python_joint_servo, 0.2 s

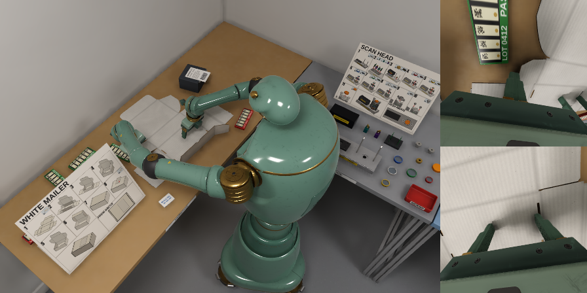R joints 66 13 -77 78 81 -100 93, 530 -44 877, 21 0 -98, 0 -100 0, 86. L joints 82 21 -95 41 127 -83 39, 617 206 892, 0 -24 -97, -2 -97 24, 0. Torso joints 366. Base. Camera -291 766 2301, 37 -46 -81, -78 -62 0
right.servo_j([1.154, 0.234, -1.345, 1.365, 1.418, -1.752, 1.629])
right.gripper.move(0.086)
left.servo_j([1.434, 0.365, -1.657, 0.711, 2.212, -1.441, 0.679])
left.gripper.move(0.000)
torso.move(0.366)
base.move(0.000, 0.000, 0.000)

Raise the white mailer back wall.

right.servo_j([1.144, 0.229, -1.348, 1.345, 1.408, -1.732, 1.605])
left.servo_j([1.413, 0.377, -1.582, 0.699, 2.291, -1.449, 0.611])
